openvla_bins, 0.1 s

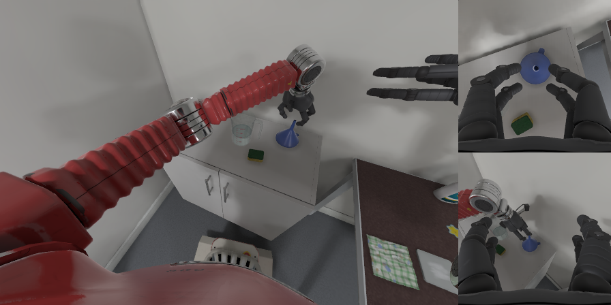R 368 -161 319, -32 -48 82, 94 -29 19, 126, tips 18 -74 147, 18 74 147, -18 74 147, -18 -74 147. L 257 -144 600, 29 32 90, 71 56 -42, 41, tips 18 28 147, 18 -29 147, -18 -29 147, -18 28 147. Camera 534, 0 -61 -79

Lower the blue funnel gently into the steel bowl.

128 128 128 128 128 128 255 128 128 128 128 128 128 128 128 128 128 128 128 128 128 129 128 128 128 83 128 128 128 128 128 128 128 128 128 128 128 128
